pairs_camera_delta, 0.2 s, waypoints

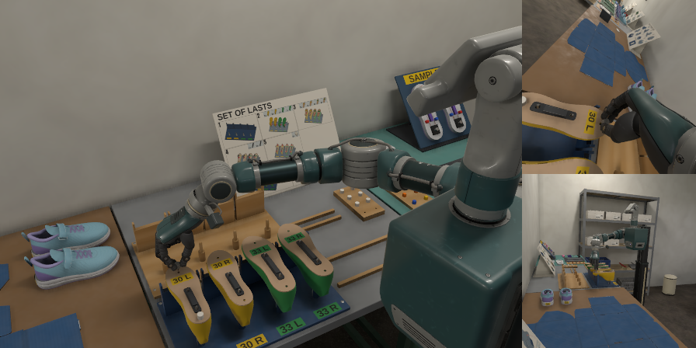R -190 200 1076, 0 85 53, -98 11 -16, 5, tips 16 36 124, 24 55 125, 7 57 125, -10 43 56, -22 41 51. Base. Camera 880, -3 -84 -53

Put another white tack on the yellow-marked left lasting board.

position x=-1 y=+1 z=+1 rotation rx=-0.2 ry=+0.3 rz=-0.4 grip=-5 thumb thumb_x=+1 thumb_y=+11 thumb_z=-3 index index_x=-1 index_y=-5 index_z=-2 middle middle_x=-1 middle_y=-6 middle_z=-3 ring ring_x=+0 ring_y=+0 ring_z=+0 little little_x=+1 little_y=-1 little_z=+1 | base forward=+0 left=+0 turn_left=+0.0
